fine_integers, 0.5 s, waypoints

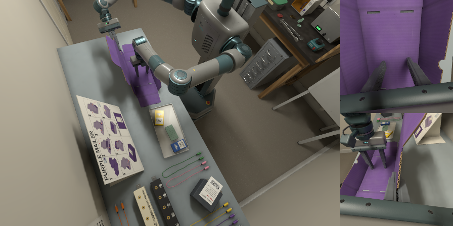R 618 -239 129, 6 81 -59, 96 -21 -19, 2. L 534 -85 15, 0 0 -100, -100 9 0, 60. Base. Camera 815 545 960, -28 -27 -92, -85 52 11
61781,-23941,12939,-18634,-13637,-7627,237,53437,-8466,1533,-21161,23186,-11,5963,0,0,0

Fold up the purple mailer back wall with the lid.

60776,-23821,12953,-18427,-10559,-3998,0,53370,-8555,-216,-21063,23242,-52,5954,-3,4,-1
